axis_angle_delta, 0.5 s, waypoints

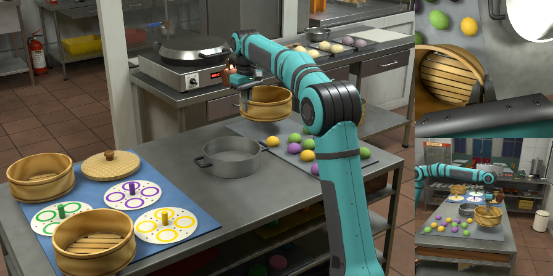R 796 -257 119, 0 0 -100, 0 100 0, 5. Base. Camera -434 774 736, 75 -52 -42, -59 -81 -4

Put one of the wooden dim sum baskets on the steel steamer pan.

position: -7.8 15.4 4.3; rotation: -0.83 0.10 0.55 0.1; gripper: 0.0
base: 0.0 0.0 0.0
